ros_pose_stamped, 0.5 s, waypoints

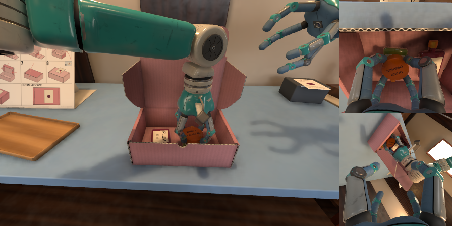R 502 -214 1081, 1 82 -58, 1 58 82, 86, tips 0 -50 123, 50 0 123, 0 49 123, -50 0 123. L 469 -50 878, 1 0 -100, -70 72 -1, 51, tips 0 31 123, 32 0 124, 0 -33 124, -32 0 124. Base. Head 2 31. Camera 166 2 1126, 85 2 -52, 3 -100 0
right_pose: {position: {x: 0.5024, y: -0.2140, z: 1.0808}, orientation: {x: 0.005, y: 0.888, z: 0.459, w: 0.004}}
right_gripper: {position: 0.0859}
right_thumb: {thumb_x: 0.0000, thumb_y: -0.0499, thumb_z: 0.1232}
right_index: {index_x: 0.0502, index_y: 0.0000, index_z: 0.1234}
right_middle: {middle_x: 0.0000, middle_y: 0.0494, middle_z: 0.1232}
right_ring: {ring_x: -0.0500, ring_y: 0.0000, ring_z: 0.1230}
left_pose: {position: {x: 0.4688, y: -0.0502, z: 0.8783}, orientation: {x: -0.376, y: 0.927, z: -0.003, w: 0.006}}
left_gripper: {position: 0.0508}
left_thumb: {thumb_x: 0.0000, thumb_y: 0.0312, thumb_z: 0.1227}
left_index: {index_x: 0.0321, index_y: 0.0000, index_z: 0.1236}
left_middle: {middle_x: 0.0000, middle_y: -0.0330, middle_z: 0.1236}
left_ring: {ring_x: -0.0321, ring_y: 0.0000, ring_z: 0.1235}
base: {forward: 0.0000, left: 0.0000, turn_left: 0.000}
head: {pan: 0.026, tilt: 0.549}

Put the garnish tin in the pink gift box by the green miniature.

right_pose: {position: {x: 0.5024, y: -0.2140, z: 1.0807}, orientation: {x: 0.005, y: 0.888, z: 0.459, w: 0.004}}
right_thumb: {thumb_x: 0.0000, thumb_y: -0.0501, thumb_z: 0.1232}
right_index: {index_x: 0.0496, index_y: 0.0000, index_z: 0.1237}
right_ring: {ring_x: -0.0509, ring_y: 0.0000, ring_z: 0.1229}
left_pose: {position: {x: 0.4686, y: -0.0501, z: 0.8764}, orientation: {x: -0.376, y: 0.927, z: -0.002, w: 0.005}}
left_gripper: {position: 0.0750}
left_thumb: {thumb_x: 0.0000, thumb_y: 0.0519, thumb_z: 0.1216}
left_index: {index_x: 0.0472, index_y: 0.0000, index_z: 0.1231}
left_middle: {middle_x: 0.0000, middle_y: -0.0413, middle_z: 0.1235}
left_ring: {ring_x: -0.0462, ring_y: 0.0000, ring_z: 0.1224}
base: {forward: 0.0001, left: 0.0000, turn_left: 0.000}
head: {pan: 0.029, tilt: 0.547}
